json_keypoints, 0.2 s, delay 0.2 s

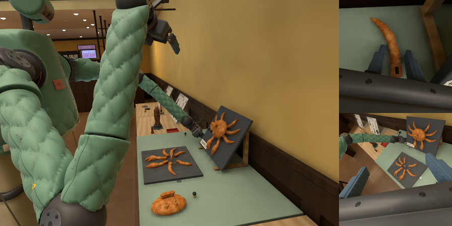R 585 -229 1520, 36 82 -45, 79 -52 -32, 110. L 935 460 878, 67 -22 -71, -31 -95 0, 36. Camera 527 -973 1469, 9 97 -24, 99 -11 -6
{"right": {"points": [542.5, -327.5, 1574.4, 534.2, -195.4, 1541.2, 636.7, -263.4, 1499.2]}, "left": {"points": [854.7, 486.5, 963.1, 926.7, 433.4, 878.3, 944.1, 486.9, 878.2]}}

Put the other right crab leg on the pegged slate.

{"right": {"points": [542.8, -327.8, 1574.2, 534.5, -195.7, 1541.0, 637.0, -263.7, 1499.0]}, "left": {"points": [855.0, 486.0, 962.8, 927.9, 435.7, 878.0, 943.5, 483.5, 877.9]}}
